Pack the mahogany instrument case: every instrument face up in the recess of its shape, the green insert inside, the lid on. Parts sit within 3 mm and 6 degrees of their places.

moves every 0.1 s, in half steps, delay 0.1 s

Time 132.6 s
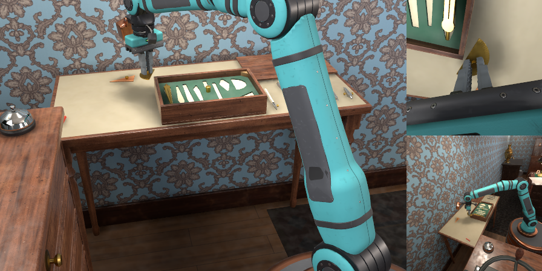C532 R453650588500600500413499451011

R596496498502602499500
R594496499499600498500
R596498498499600498500
R594498499499602498500
R594498499500602500500
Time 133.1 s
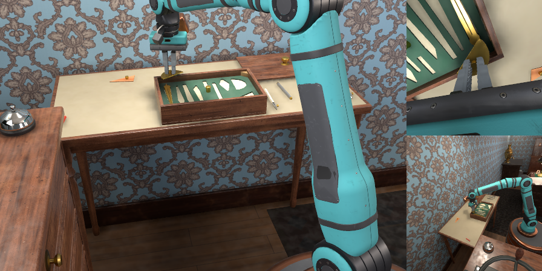C532 R470650588500600500401500513011

R594496499500602500500
R594496499499600498500
R594496499499600498500
R594496499499602498500
R594498499501602497500
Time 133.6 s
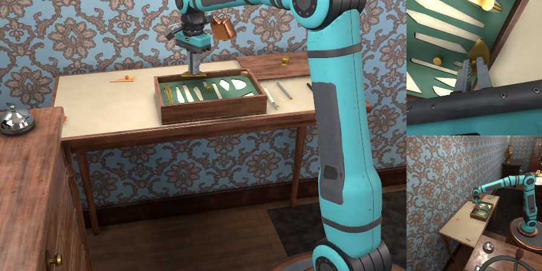C532 R489650588499600500434500575011

R594498499501602497500
R594506499499600498500
R591510498500600500500
R591518498500600500500
R590522499499598498500
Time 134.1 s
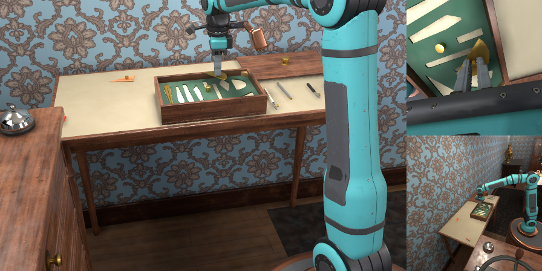C532 R510652587499600500507500600011

R581522499499588498500
R567520498499574498500
R548514498500552500500
R530506498500532500500
R514502498
